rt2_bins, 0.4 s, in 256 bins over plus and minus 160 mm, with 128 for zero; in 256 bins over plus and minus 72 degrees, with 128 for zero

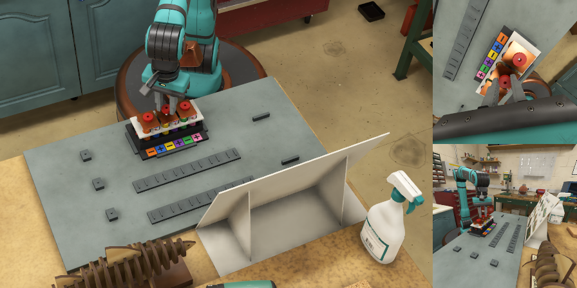R 604 -232 121, 0 0 -100, -55 -84 0, 25. Base. Camera 1774 -478 1411, -61 20 -77, 26 96 5

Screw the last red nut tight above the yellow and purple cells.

0 128 128 123 128 127 124 255 128 128 128
